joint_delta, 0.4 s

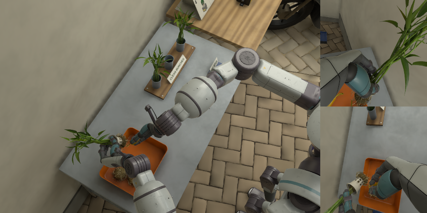R joints 124 0 -91 80 -106 73 9, 789 337 233, 43 73 -53, 5 -61 -79, 0, tips 22 48 153, 30 70 154, 6 67 155. L joints 94 67 -62 100 56 -55 142, 881 416 228, 69 -59 -41, -31 -76 57, 20, tips 21 -36 153, 34 -74 154, 9 -77 154. Torso joints 405. Base. Camera 426 688 1598, 24 -37 -90, -82 -57 2

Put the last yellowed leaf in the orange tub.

R454466459502389540408499t500509497i500495498m500496498 L510501491500503501502485t504468488i497516494m499514494 T498 B500500500
